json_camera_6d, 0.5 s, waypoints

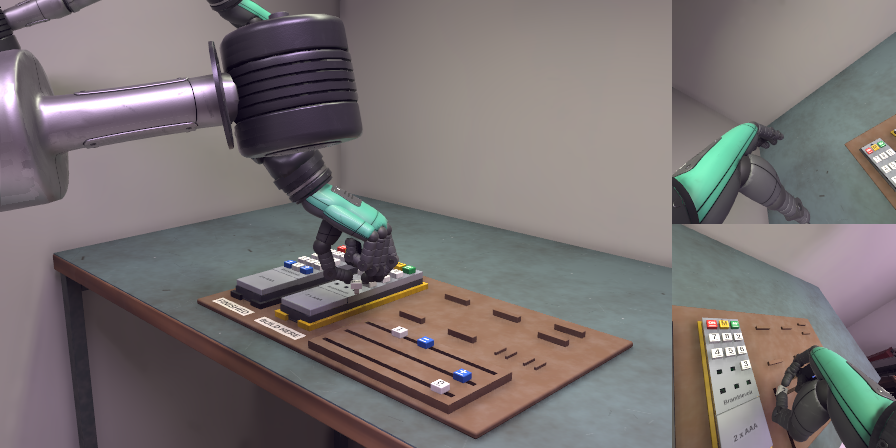R 28 78 940, 0 97 26, 100 2 -9, 3, tips 18 33 107, 19 57 109, 6 45 64, -10 42 57, -22 41 52. L -107 -217 1174, 1 96 26, -71 19 -67, 96, tips 15 12 123, 21 -106 124, 4 -106 125, -13 -107 122, -28 -104 102. Base. Camera 378, -1 -96 -26
{"right": {"position": [0.028, 0.078, 0.940], "rotation": [0.096, -0.259, 0.961, 0.995, 0.021, -0.094], "gripper": 0.003, "thumb": [0.018, 0.033, 0.107], "index": [0.019, 0.057, 0.109], "middle": [0.006, 0.045, 0.064], "ring": [-0.010, 0.042, 0.057], "little": [-0.022, 0.041, 0.052]}, "left": {"position": [-0.107, -0.217, 1.174], "rotation": [0.700, 0.181, -0.691, -0.714, 0.190, -0.674], "gripper": 0.096, "thumb": [0.015, 0.012, 0.123], "index": [0.021, -0.106, 0.124], "middle": [0.004, -0.106, 0.125], "ring": [-0.013, -0.107, 0.122], "little": [-0.028, -0.104, 0.102]}, "base": [0.000, 0.000, 0.000]}

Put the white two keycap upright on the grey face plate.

{"right": {"position": [0.032, 0.064, 0.993], "rotation": [-0.485, -0.230, 0.844, 0.875, -0.130, 0.467], "gripper": 0.000, "thumb": [0.018, 0.037, 0.105], "index": [0.020, 0.051, 0.106], "middle": [0.006, 0.044, 0.064], "ring": [-0.010, 0.042, 0.058], "little": [-0.021, 0.041, 0.052]}, "left": {"position": [-0.107, -0.217, 1.174], "rotation": [0.700, 0.181, -0.691, -0.714, 0.190, -0.673], "gripper": 0.096, "thumb": [0.015, 0.012, 0.123], "index": [0.021, -0.106, 0.124], "middle": [0.004, -0.106, 0.125], "ring": [-0.013, -0.107, 0.122], "little": [-0.028, -0.104, 0.102]}, "base": [0.000, 0.000, 0.000]}
